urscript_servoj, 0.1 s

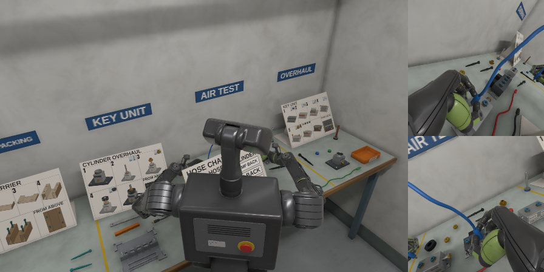R joints 50 19 -38 49 97 -40 3, 682 -81 140, 1 87 -50, 100 1 4, 0, tips 18 38 105, 18 60 108, 6 46 62, -10 44 55, -22 42 50. L joints 34 32 -33 67 97 -36 7, 618 160 91, 8 -86 -50, -100 -8 -2, 2, tips 17 -34 106, 19 -58 107, 6 -45 63, -10 -43 56, -22 -42 51. Torso joints 471. Base. Camera -561 -33 1055, 84 15 -52, 15 -99 -5
servoj([0.8799, 0.3289, -0.6547, 0.8471, 1.6992, -0.7029, 0.0502]) # right
rq_move(255) # right
set_thumb([0.018, 0.038, 0.105]) # right
set_index([0.018, 0.060, 0.108]) # right
set_middle([0.006, 0.046, 0.062]) # right
set_ring([-0.010, 0.044, 0.055]) # right
set_little([-0.022, 0.042, 0.050]) # right
servoj([0.5944, 0.5555, -0.5797, 1.1666, 1.6936, -0.6209, 0.1296]) # left
rq_move(250) # left
set_thumb([0.017, -0.034, 0.106]) # left
set_index([0.019, -0.058, 0.107]) # left
set_middle([0.006, -0.045, 0.063]) # left
set_ring([-0.010, -0.043, 0.056]) # left
set_little([-0.022, -0.042, 0.051]) # left
set_torso([0.471])
set_base([0.000, 0.000, 0.0000])

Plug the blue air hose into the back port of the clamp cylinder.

set_thumb([0.020, 0.048, 0.101]) # right
set_index([0.020, 0.050, 0.102]) # right
set_ring([-0.011, 0.044, 0.056]) # right
set_little([-0.021, 0.042, 0.050]) # right
servoj([0.6063, 0.5171, -0.6092, 1.1731, 1.6442, -0.5812, 0.1740]) # left
rq_move(255) # left
set_thumb([0.017, -0.044, 0.101]) # left
set_index([0.021, -0.048, 0.101]) # left
set_ring([-0.011, -0.043, 0.055]) # left
set_little([-0.021, -0.042, 0.051]) # left
set_base([0.000, 0.000, -0.0001])
